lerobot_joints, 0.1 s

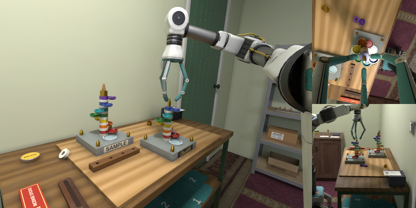R joints 138 62 -110 106 -69 99 66, 467 -265 221, 0 1 -100, -92 38 0, 43, tips 0 -28 199, 24 14 199, -24 14 199. Torso joints 237. Base. Camera 152 290 310, 55 -81 -18, -82 -57 7
{"j1.pos": 137.6, "j2.pos": 61.7, "j3.pos": -110.4, "j4.pos": 106.4, "j5.pos": -68.7, "j6.pos": 98.8, "j7.pos": 65.6, "grip.pos": 24, "thumb_x.pos": 0.0, "thumb_y.pos": -27.9, "thumb_z.pos": 198.7, "index_x.pos": 23.8, "index_y.pos": 13.5, "index_z.pos": 199.4, "middle_x.pos": -24.0, "middle_y.pos": 13.7, "middle_z.pos": 199.4, "t1.pos": 237.0, "forward.pos": 0.0, "left.pos": 0.0, "turn_left.pos": 0.0}

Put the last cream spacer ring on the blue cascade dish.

{"j1.pos": 138.9, "j2.pos": 55.1, "j3.pos": -108.6, "j4.pos": 101.0, "j5.pos": -65.9, "j6.pos": 100.2, "j7.pos": 73.9, "grip.pos": 31, "thumb_x.pos": 0.0, "thumb_y.pos": -33.3, "thumb_z.pos": 199.2, "index_x.pos": 29.1, "index_y.pos": 16.7, "index_z.pos": 199.3, "middle_x.pos": -28.4, "middle_y.pos": 16.2, "middle_z.pos": 199.2, "t1.pos": 237.1, "forward.pos": 0.1, "left.pos": -0.1, "turn_left.pos": 0.0}
